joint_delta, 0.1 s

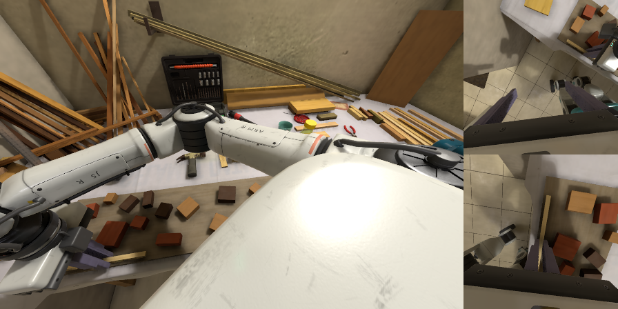R joints 82 -3 -87 82 -98 92 32, 403 92 24, 0 0 -100, 79 -61 0, 9. L joints 116 74 -85 121 113 -112 51, 330 330 226, 0 0 -100, 0 -100 0, 128. Torso joints 364. Base. Camera 125 -59 465, 48 -51 -71, -73 -68 0

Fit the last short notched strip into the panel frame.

R521505518510519520504491 B500500500
